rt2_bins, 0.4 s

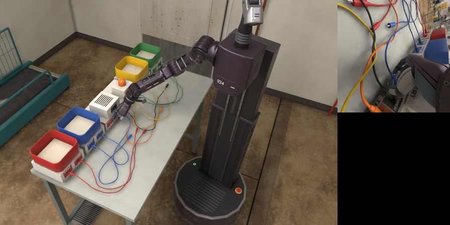R 290 -530 30, -12 -48 -87, 95 20 -25, 9, tips 15 24 91, 15 53 91, 5 37 54, -9 35 48, -19 35 44. Base. Camera 1134 377 1262, -59 -40 -70, -59 80 4

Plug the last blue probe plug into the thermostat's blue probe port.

0 128 131 127 140 131 125 232 127 129 127 127 127 129 128 128 132 128 128 130 128 128 129 128 128 128
